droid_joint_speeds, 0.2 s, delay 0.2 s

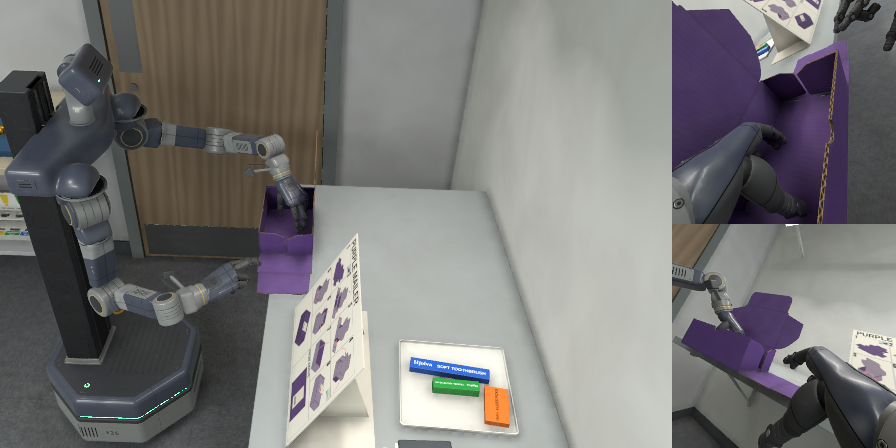R joints 49 9 -11 101 88 -75 -55, 486 -238 818, 55 62 -56, 59 19 79, 96, tips 15 -12 123, 24 106 124, 6 106 125, -9 41 66, -21 39 60. L joints 23 72 -64 73 68 -70 -7, 598 36 816, 2 0 -100, -65 76 -1, 84, tips 15 4 125, 24 -96 125, 7 -95 125, -10 -40 66, -21 -39 59. Torso joints 399. Base. Camera 711 -1566 2001, 2 80 -60, 100 1 4

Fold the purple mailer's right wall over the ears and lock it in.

[0.10, -0.19, 0.11, -0.05, 0.13, -0.17, -0.85, 0.00, 0.000, 0.000, 0.000, 0.000, 0.000, 0.000, 0.000, 0.000, 0.000, 0.000, 0.000, 0.000, 0.000, 0.000, 0.000, 0.00, 0.00, 0.00, 0.00, 0.00, 0.00, 0.00, 0.11, 0.000, 0.000, 0.000, 0.000, 0.000, 0.000, 0.000, 0.000, 0.000, 0.000, 0.000, 0.000, 0.000, 0.000, 0.000, 0.000, 0.000, 0.000, 0.00]
